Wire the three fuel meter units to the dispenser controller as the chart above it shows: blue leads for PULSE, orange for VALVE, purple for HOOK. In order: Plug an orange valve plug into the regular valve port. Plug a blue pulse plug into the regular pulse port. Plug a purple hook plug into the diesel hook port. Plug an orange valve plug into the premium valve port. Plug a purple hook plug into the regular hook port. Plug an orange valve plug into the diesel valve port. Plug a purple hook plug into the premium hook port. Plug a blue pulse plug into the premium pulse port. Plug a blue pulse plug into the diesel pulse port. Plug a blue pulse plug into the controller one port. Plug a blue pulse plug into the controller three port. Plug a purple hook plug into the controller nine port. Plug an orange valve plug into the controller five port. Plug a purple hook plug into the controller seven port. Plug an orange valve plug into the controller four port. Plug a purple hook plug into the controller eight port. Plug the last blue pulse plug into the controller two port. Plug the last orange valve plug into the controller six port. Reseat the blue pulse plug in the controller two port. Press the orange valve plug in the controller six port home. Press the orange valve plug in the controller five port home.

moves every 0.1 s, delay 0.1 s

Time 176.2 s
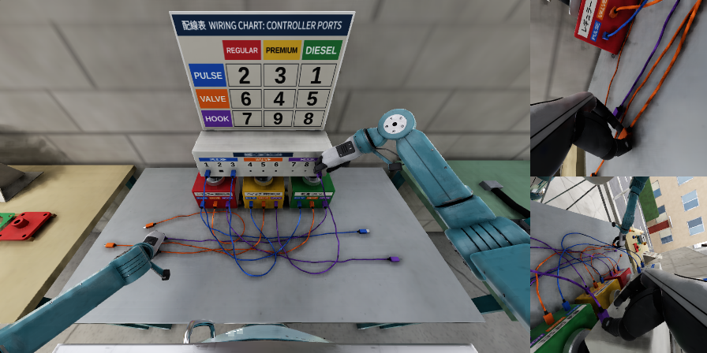C546 R545596353492591541402500479016t517526624i516570625m507545569e599578283 L398662315457590500499500400003t514466625i515439626m506457575e382591233 E500546

Rt499499500 Lt502482493i503518493m500500497
Rm500500502 Lt504475489i505525489
Rm500500502 Lm500500497
Lt503475490i505525489m500500497
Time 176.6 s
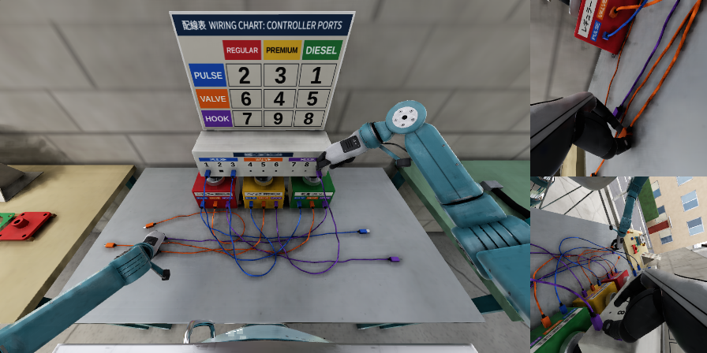C546 R545593352492591540402500479016t516525624i515569625m506544573e600577283 L398662315457590500499500400000t515464624i515440625m507456572e382591233 E500546

R503500496500502500500 L500494500499501499500t503476490m500500497
R508500490500506500500 L500481500499503499500m500500497e487484504
R516501483500512500500 L502465503498507500500t503478491i504522491m500500497e480476507
R522501477500516500500 L508454506497512501500t502486495i503514495m500500497e479471510
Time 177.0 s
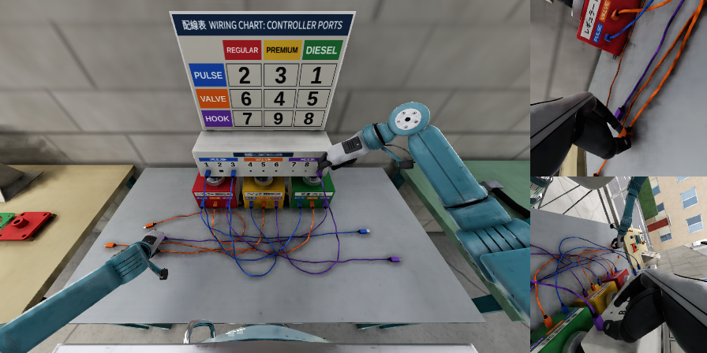C546 R548593349494591541401500485016t516525624i515569625m506543574e604578278 L398657315458591501496499400001t515464624i516440625m507456569e378586234 E500546

R525502474500518500500 L514449509496514501500t502488496i502513496m500500497
R526502473500519500500 L517448512496515501500t502485495i503515495m500500497
R526503473500519501500 L519449513496515500500t502482493i502518493m500500497
R526504474500519500500 L519449514496516501500t502480492i503521491
